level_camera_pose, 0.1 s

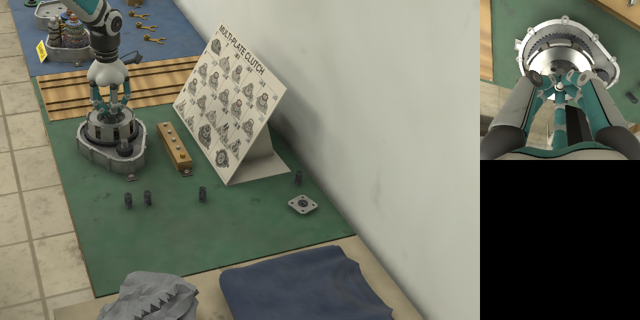R -295 938 1525, 0 100 0, -18 0 -98, 15, tips 0 -15 147, 15 -5 146, 10 13 147, -9 13 147, -14 -5 146. Base. Camera 1859, 3 58 81, 100 -6 0
R426734631500600500482500402015t500500500i500500500m500500500r500500500l500500500 B500500500

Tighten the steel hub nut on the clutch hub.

R426735631500600500478500403001t500510494i486505491m488488491r510484489l515506491
